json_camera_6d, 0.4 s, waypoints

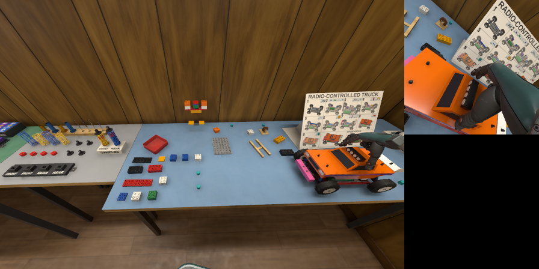R 608 80 536, 4 74 68, -2 -68 74, 96, tips 15 -11 123, 24 105 125, 6 106 125, -10 40 66, -22 39 59. Base. Camera 1396, 0 -74 -67
{"arm": {"position": [0.608, 0.080, 0.536], "rotation": [-0.999, 0.038, 0.013, -0.017, -0.677, 0.736], "gripper": 0.096, "thumb": [0.015, -0.011, 0.123], "index": [0.024, 0.105, 0.125], "middle": [0.006, 0.106, 0.125], "ring": [-0.010, 0.040, 0.066], "little": [-0.022, 0.039, 0.059]}, "base": [0.000, 0.000, 0.000]}

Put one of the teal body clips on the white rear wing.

{"arm": {"position": [0.608, 0.074, 0.530], "rotation": [-0.999, 0.038, 0.013, -0.017, -0.677, 0.736], "gripper": 0.095, "thumb": [0.015, -0.011, 0.123], "index": [0.024, 0.105, 0.125], "middle": [0.006, 0.106, 0.125], "ring": [-0.010, 0.040, 0.065], "little": [-0.021, 0.039, 0.059]}, "base": [0.000, 0.000, 0.000]}
